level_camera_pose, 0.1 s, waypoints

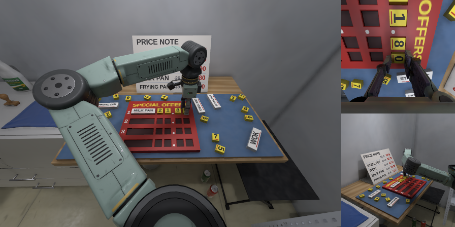R 73 409 429, 0 100 0, -2 0 100, 31. Base. Head 4 46. Camera 459, 0 72 70, 100 0 0
R518602357500600500498500600031 B500500500 E500500

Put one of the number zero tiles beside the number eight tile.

R518603357500600500499500600000 E502500
